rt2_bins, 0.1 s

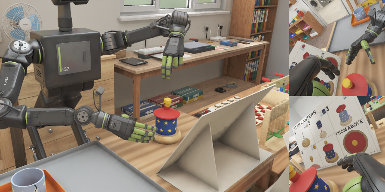R 562 52 889, 1 95 -32, 100 -1 1, 96, tips 15 -13 123, 21 106 124, 4 107 125, -13 107 121, -28 105 102. L 524 195 1056, 1 -1 -100, -61 80 -1, 63, tips 15 -8 124, 24 -86 126, 6 -85 125, -10 -40 66, -22 -39 58. Base. Camera 1316 -549 1373, -73 58 -36, 61 79 3

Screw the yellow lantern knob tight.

0 127 117 139 128 128 128 0 128 128 128 128 128 128 128 128 128 128 128 128 128 128 128 119 135 133 128 128 128 89 128 128 128 128 128 128 128 128 128 128 128 128 128 128 128 128 128 128
